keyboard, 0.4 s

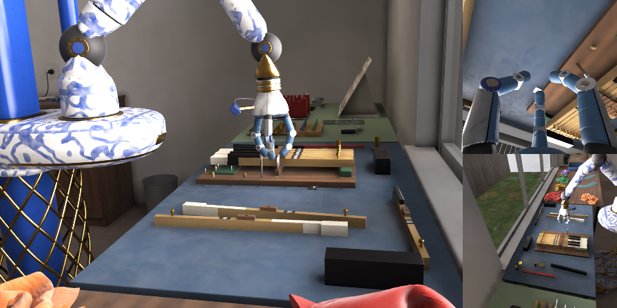R 90 267 1140, 3 100 -6, 24 5 97, 34, tips 0 -25 147, 22 13 147, -21 12 147. Base. Camera 1137, -1 23 97, 100 5 0

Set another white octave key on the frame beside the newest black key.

> a53 s95 i1 j1
